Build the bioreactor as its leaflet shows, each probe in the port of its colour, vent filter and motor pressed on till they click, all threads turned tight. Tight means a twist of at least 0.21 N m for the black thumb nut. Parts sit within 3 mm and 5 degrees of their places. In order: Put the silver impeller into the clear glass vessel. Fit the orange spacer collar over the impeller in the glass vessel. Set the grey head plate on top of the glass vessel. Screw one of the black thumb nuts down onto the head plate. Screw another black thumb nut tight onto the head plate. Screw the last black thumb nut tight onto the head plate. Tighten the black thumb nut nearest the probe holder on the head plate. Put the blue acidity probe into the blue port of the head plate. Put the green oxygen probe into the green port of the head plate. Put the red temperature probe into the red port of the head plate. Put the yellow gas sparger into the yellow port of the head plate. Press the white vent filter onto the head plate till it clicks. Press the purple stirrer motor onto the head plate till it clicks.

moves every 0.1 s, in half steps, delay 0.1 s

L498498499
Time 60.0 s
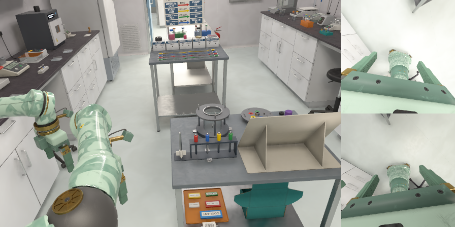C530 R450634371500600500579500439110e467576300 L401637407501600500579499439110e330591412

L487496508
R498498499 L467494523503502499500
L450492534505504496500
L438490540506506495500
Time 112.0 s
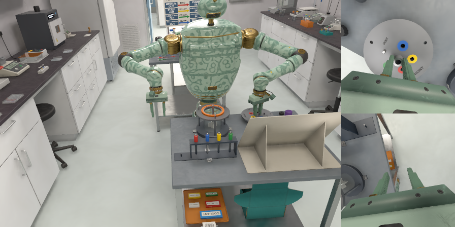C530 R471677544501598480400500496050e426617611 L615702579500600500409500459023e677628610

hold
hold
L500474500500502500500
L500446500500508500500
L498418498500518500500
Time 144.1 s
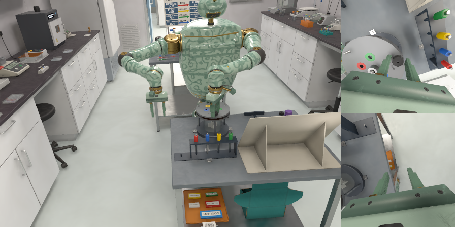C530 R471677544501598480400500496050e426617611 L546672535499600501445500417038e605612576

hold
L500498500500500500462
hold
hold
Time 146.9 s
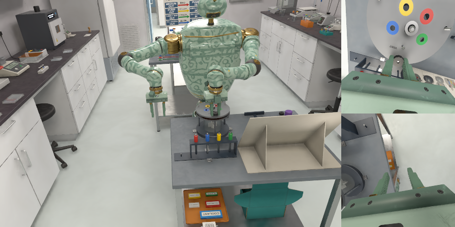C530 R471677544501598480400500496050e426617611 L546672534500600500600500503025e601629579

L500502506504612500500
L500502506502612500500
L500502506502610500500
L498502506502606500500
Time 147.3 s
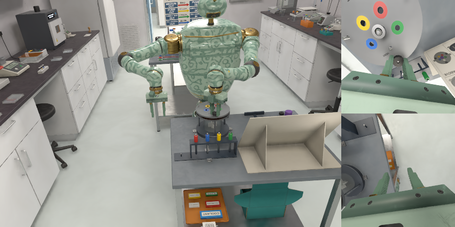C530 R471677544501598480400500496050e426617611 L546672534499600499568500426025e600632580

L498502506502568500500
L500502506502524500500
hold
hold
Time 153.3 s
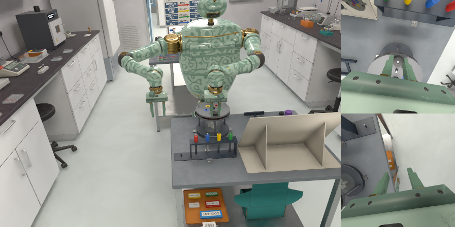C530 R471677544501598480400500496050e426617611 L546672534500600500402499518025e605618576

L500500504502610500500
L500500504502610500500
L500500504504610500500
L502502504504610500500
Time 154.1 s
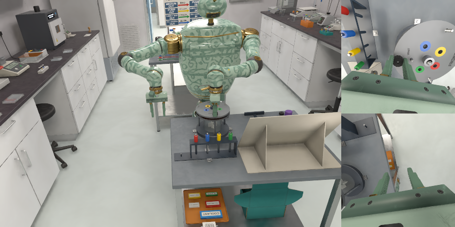C530 R471677544501598480400500496050e426617611 L546672534500600500530500595025e603625578

L500502504504610500500
L500502504502610500500
L500502504502610500500
L500502504504610500500
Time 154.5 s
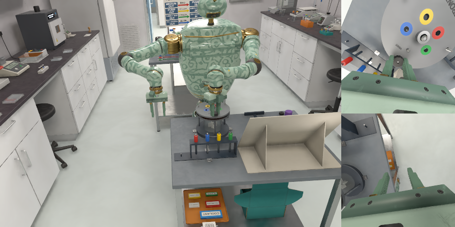C530 R471677544501598480400500496050e426617611 L546672534499600500591501541025e602628579

L500502504504610500500
L500502504502610500500
L500502504502610500500
L498502504502610500500
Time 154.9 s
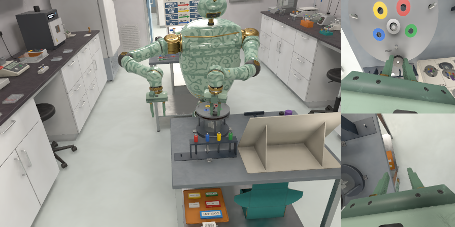C530 R471677544501598480400500496050e426617611 L546672534499600500591501459025e601631580

L498502504502612500500
L498502504502604500500
L498502506502564500500
hold
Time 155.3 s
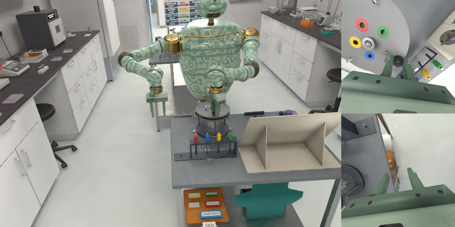C530 R472677544501598480400500496050e426617611 L546672534499600500532500405025e600633581

hold
hold
L500498502500500500500
hold
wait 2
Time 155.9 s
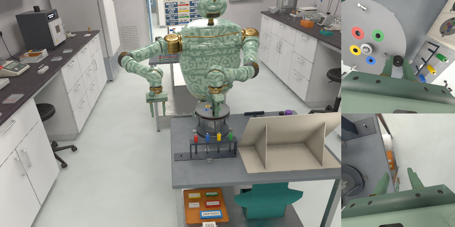C530 R471677544501598480400500496050e426617611 L546672534499600500522500402025e600633581

L500498502500500500500
hold
hold
hold
L500498502500500500513
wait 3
L502500500500488500500
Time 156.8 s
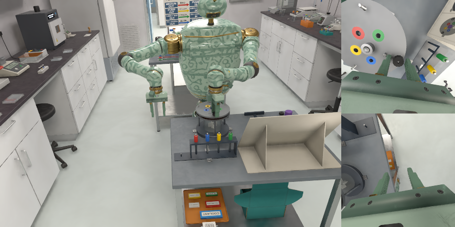C530 R471677544501598480400500496050e426617611 L546672534499600500522500402038e600633581

L500502502502444498500
L498502504502402498500
L498500504498386498500
L502500502498384498500
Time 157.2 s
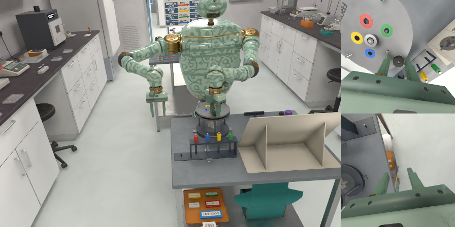C530 R471677544501598480400500496050e426617611 L546673535500600501559501419038e600632580

L502498502498384500500
L500498500498382500500
L500498500500382500500
L502500500500382500500
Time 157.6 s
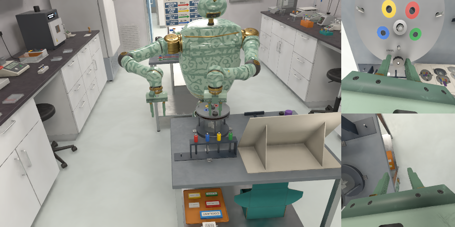C530 R471677544501598480400500496050e426617611 L546673535500600500600500495038e601629579

L502500500498384498500
L500498500500384498500
L500498502500384500500
L500498502498384500500
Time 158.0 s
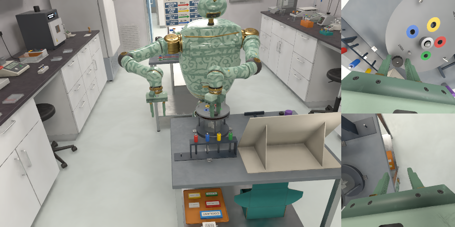C530 R471677544501598480400500496050e426617611 L546673535500600501566499575038e602626578

L500498500498382500500
L502498500500394500500
L502498500502438500500
L500498500500480500500
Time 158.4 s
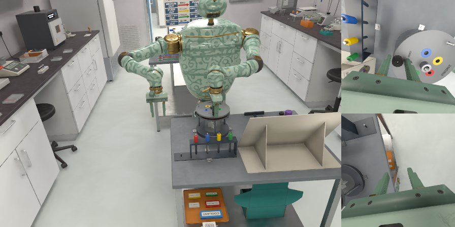C530 R471677544501598480400500496050e426617611 L546673535499600501486499599038e604624577

hold
hold
L500500502500500500462
hold
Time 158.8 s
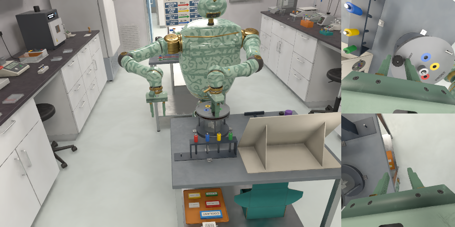C530 R471677544501598480400500496050e426617611 L546673535499600501477499597038e604623577

hold
hold
L500498504502512500500
L500500504502554500500
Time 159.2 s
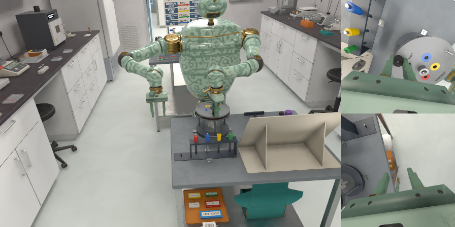C530 R471677544501598480400500496050e426617611 L546673534500600501477499597025e604623577

L500500504502594500500
L500500504502608500500
L500500504502612500500
L500500504504614500500
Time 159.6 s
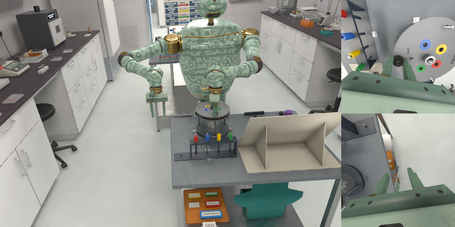C530 R471677544501598480400500496050e426617611 L546673534500600500534500594025e603625578

L500500506504612500500
L500500506504612500500
L500500506504614500500
L500500506504614500500
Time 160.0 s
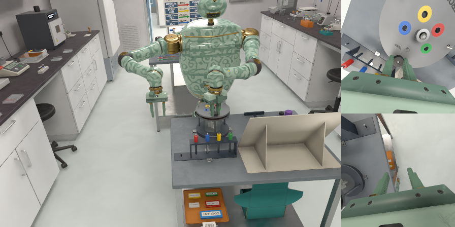C530 R471677544501598480400500496050e426617611 L546673534500600500593500536025e602628579

L500500506504612500500
L500500506504612500500
L500500506504612500500
L500500506502612500500
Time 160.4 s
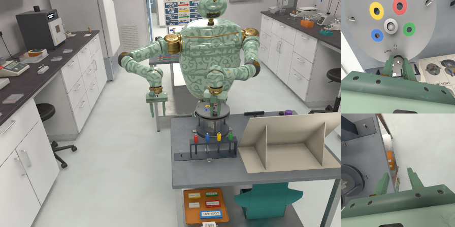C530 R471677544501598480400500496050e426617611 L546673534499600500588500453025e601631580

L500500506502602500500
L500500506502562500500
hold
hold
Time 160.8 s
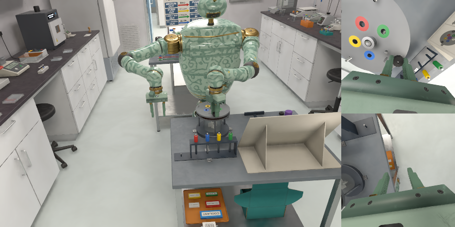C530 R471677544501598480400500496050e426617611 L546673534499600499539500408025e600633581

L500498502500500500500
hold
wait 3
L500498502500500500517
hold
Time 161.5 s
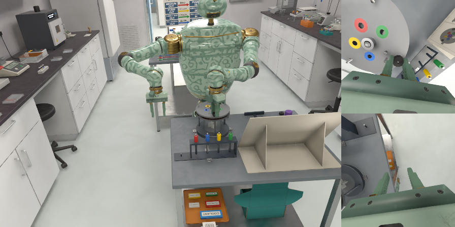C530 R471677544501598480400500496050e426617611 L546673534499600499538500408025e600633581

hold
hold
L502488502502500500500
L500466504
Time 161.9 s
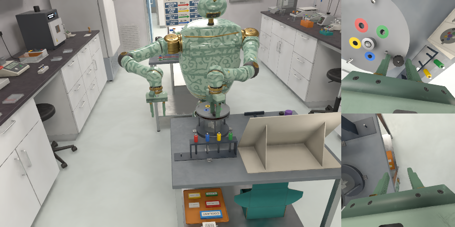C530 R471677544501598480400500496050e426617611 L546672534499600500538500407042e600633581

L514456511500490500504
L547468524500472500500
L577490533500454500500
L590506540500444500500
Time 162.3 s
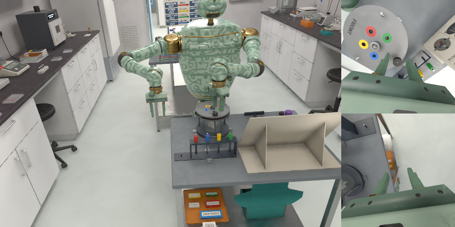C530 R471677544501598480400500496050e426617611 L552665538499600500551500414046e606630579

L592516546502438500500
L594520548502434500500
L594520546502430500500
L594518546502426500500
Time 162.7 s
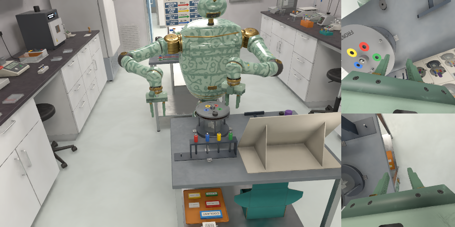C530 R471677544501598480400500496050e426617611 L573669548499600499585500447046e632632580

L592518544502426498500
L588518542502426498500
L586518542502424500500
L586518544502424500500
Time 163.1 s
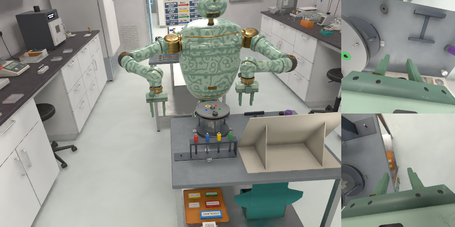C530 R471677544501598480400500496050e426617611 L592673557500600499600500501046e653630588

L584516541500426500500e576494559
L584516541500426500500e570494563
L584518541502426500500e567488569
L586516542502426498500e563484573
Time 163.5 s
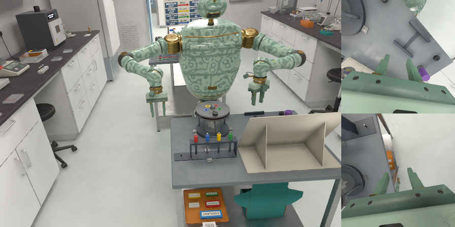C530 R471677544501598480400500496050e426617611 L611677566499600499584501555046e671628602

L588516542502426498500
L588518544500426500500
L590518544500428500500
L592516546500430500500
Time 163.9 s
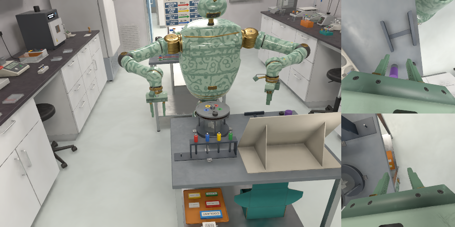C530 R472677544501598480400500496050e426617611 L630681575500600500540501592046e684624620

L590524544500434498500
L584538541502438498500
L571556535502444500500
L547572524500452500500
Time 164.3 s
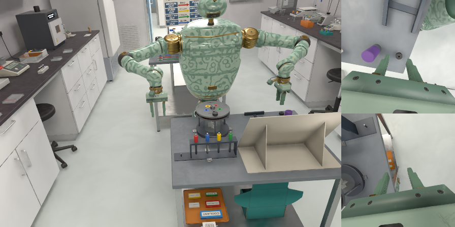C530 R471677544501598480400500496050e426617611 L649688584500600500491500600046e691617638

L527572515500464498500
L510556506500480498500
L502534502500492500500
L500514502
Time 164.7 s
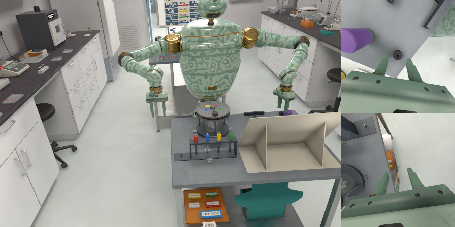C530 R471677544501598480400500496050e426617611 L654702587500600501468499595046e692619641

hold
L498500500
hold
hold
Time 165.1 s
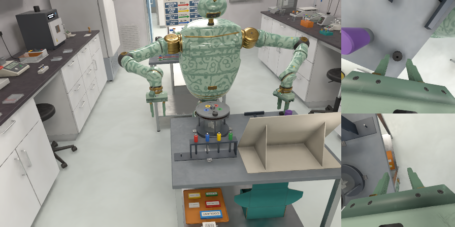C530 R471677544501598480400500496050e426617611 L654703587500600501468499595046e692620641

hold
L500500500
L498504498498500500500
L496508496
L496508498
L498508498
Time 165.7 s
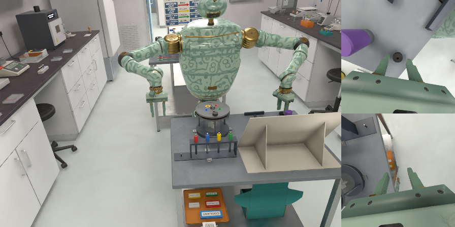C530 R472677544501598480400500496050e426617611 L654704586500600500468500595046e691620641

L498510500
L500510502
L500510500
L500510500
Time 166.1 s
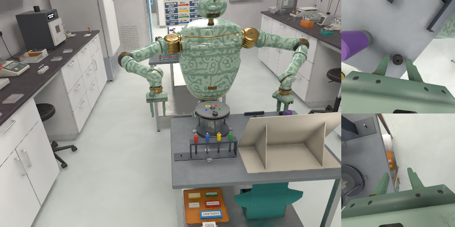C530 R472677544501598480400500496050e426617611 L653706586500600500468500595046e691621640

L500510500
L500508502
hold
hold
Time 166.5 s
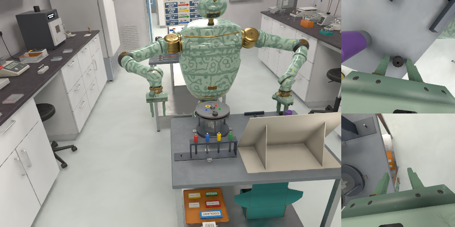C530 R471677544501598480400500496050e426617611 L653708586500600500468500595046e691623639

hold
L500498500500500500460
L500498500500500500460
L500500500500500500469
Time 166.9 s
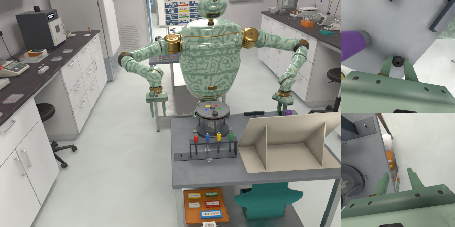C530 R471677544501598480400500496050e426617611 L653708586500600500468500595027e691623639

hold
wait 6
L494478500500496500500
L484456495500488500500
L457450486500478500500
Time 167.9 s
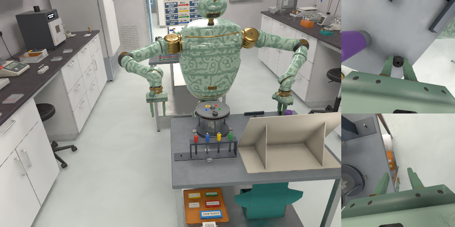C530 R472677544501598480400500496050e426617611 L653707586500600500467500594027e691622639

L427454479500468500500
L413456474500462500500
L411456474500456500500e475520433
L411456476500452500500e471512427
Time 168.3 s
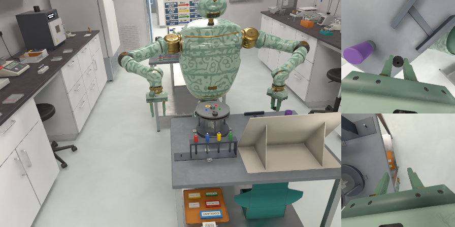C530 R471677544501598480400500496050e426617611 L639696582500600500447500584027e688625632

L411456476500450500500
L409456474500448500500
L409456474498446502500
L411456476498444502500
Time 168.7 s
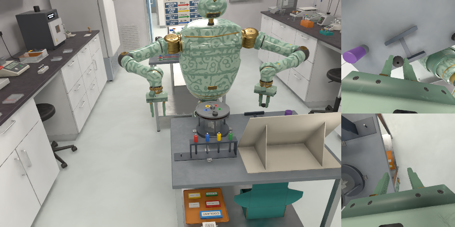C530 R472677544501598480400500496050e426617611 L620687576501600500419501559027e680627614

L411456476500444502500
L411456476500444500500
L411456476500446500500
L411456476500448502500
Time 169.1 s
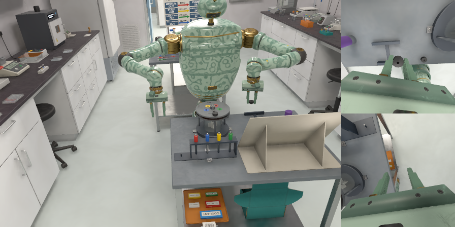C530 R472677544501598480400500496050e426617611 L600677571501600500402501520027e667623596

L411456476498448502500
L411456476498452502500
L413456476500456502500
L417460477500462502500e421464467
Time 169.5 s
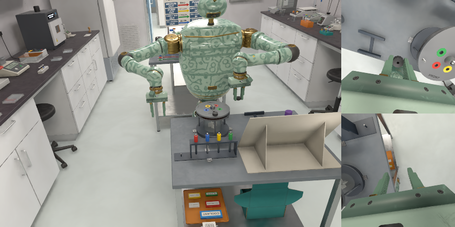C530 R471677544501598480400500496050e426617611 L580668566501600500402501482027e650613583

L425468481498468502500e427474475
L450494488498478502500
L478522495500490500500
L494532498500496500500
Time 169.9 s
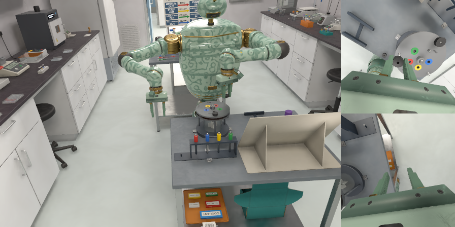C530 R471677544501598480400500496050e426617611 L564662561500600500409500458027e635607577

L500526500
L500514502
hold
hold
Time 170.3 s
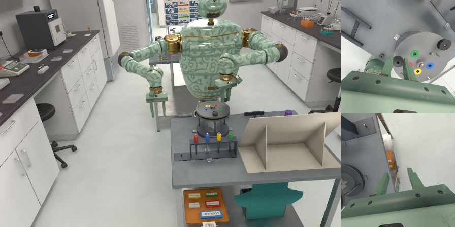C530 R471677544501598480400500496050e426617611 L564667561500600500410500457027e633610577

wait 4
L502498500
hold
hold
hold
L502502502
